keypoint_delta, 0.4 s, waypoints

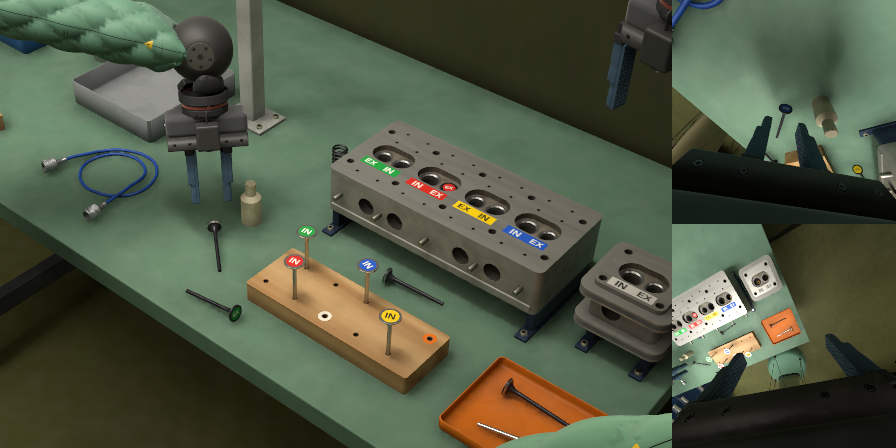R 336 614 927, 0 100 0, 62 0 -78, 110. L -161 971 1268, 4 96 -27, 99 0 16, 34. Camera 1040, 1 63 78, 100 -2 0

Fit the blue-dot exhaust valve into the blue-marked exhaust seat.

R500500500500501501500500500 L501549496
